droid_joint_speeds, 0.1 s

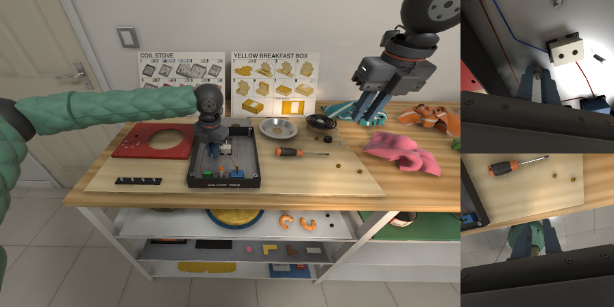R joints 136 68 -111 134 110 -91 64, 527 -302 264, 14 0 -99, 0 -100 0, 20. L joints 88 40 -89 120 88 -91 50, 642 71 38, 0 0 -100, -50 -87 0, 14. Torso joints 589. Base. Camera 145 -1 477, 75 1 -66, 2 -100 0

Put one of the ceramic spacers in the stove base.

[0.00, 0.00, 0.00, 0.00, 0.00, 0.00, 0.00, 0.82, 0.00, 0.00, 0.00, 0.00, 0.00, 0.00, 0.00, 0.74, 0.000, 0.000, 0.000, 0.00]
